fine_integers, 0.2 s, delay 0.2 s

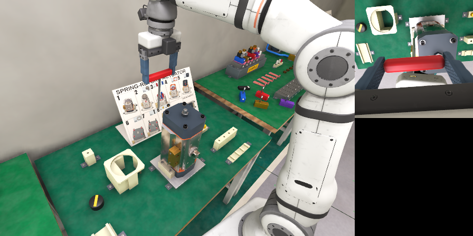R 512 136 1175, 0 1 -100, 18 -98 -1, 89. Base. Camera 59 390 1451, 61 -46 -65, -54 -84 8
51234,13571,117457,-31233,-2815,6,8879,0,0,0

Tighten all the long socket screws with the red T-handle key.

49756,11041,117786,-31271,-2814,43,7880,0,1,0
